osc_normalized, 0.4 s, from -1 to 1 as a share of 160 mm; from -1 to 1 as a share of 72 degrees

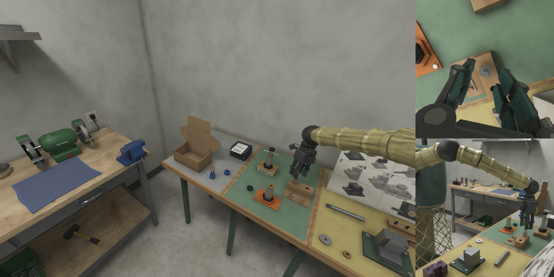R 929 52 117, 0 0 -100, 80 -60 0, 42. Camera 123 53 723, 69 51 -52, 59 -81 0

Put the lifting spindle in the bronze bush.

[0.004, -0.006, -0.089, 0.000, 0.000, 0.000, 0.25]
